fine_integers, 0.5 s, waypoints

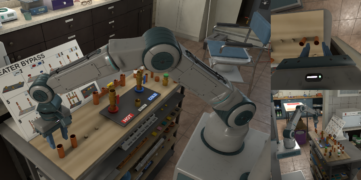R 551 372 93, -1 0 -100, 10 99 -1, 42. Base. Camera 55 705 696, 41 -71 -58, -86 -51 2
55133,37197,9306,-1578,-31295,79,4237,0,0,0

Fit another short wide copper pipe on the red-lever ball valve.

55221,37440,4805,-1651,-31351,1,4237,3,0,2
